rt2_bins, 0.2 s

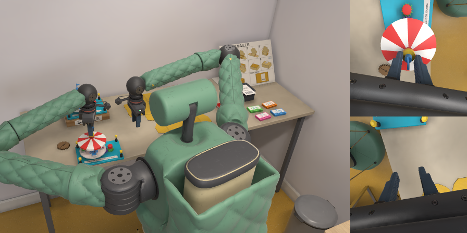R 567 -82 152, 0 0 -100, 99 -11 0, 40. L 608 138 152, 0 0 -100, -86 51 0, 24. Camera -625 568 1155, 65 -49 -58, -56 -83 6

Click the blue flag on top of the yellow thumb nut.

0 128 128 128 128 128 128 162 129 131 136 129 128 129 200
